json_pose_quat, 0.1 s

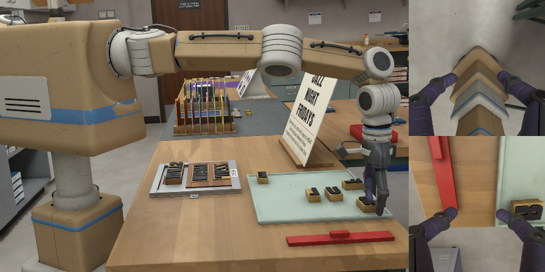R 187 -751 62, 0 0 -100, 90 43 0, 54, tips 0 -35 146, 0 35 146. L 299 297 118, 0 1 -100, 71 -70 0, 56, tips 0 37 146, 0 -36 147. Base. Camera -775 -891 467, 83 50 -25, 50 -86 -6
{"right": {"position": [0.187, -0.751, 0.062], "rotation": [0.002, 0.533, 0.846, 0.000], "gripper": 0.054, "thumb": [0.000, -0.035, 0.146], "index": [0.000, 0.035, 0.146]}, "left": {"position": [0.299, 0.297, 0.118], "rotation": [0.003, -0.922, -0.386, -0.003], "gripper": 0.056, "thumb": [0.000, 0.037, 0.146], "index": [0.000, -0.036, 0.147]}, "base": [0.000, 0.000, 0.000]}

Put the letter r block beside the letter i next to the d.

{"right": {"position": [0.188, -0.751, 0.063], "rotation": [0.002, 0.532, 0.847, -0.001], "index": [0.000, 0.034, 0.146]}, "left": {"position": [0.299, 0.298, 0.117], "thumb": [0.000, 0.036, 0.146]}, "base": [0.000, 0.000, 0.066]}
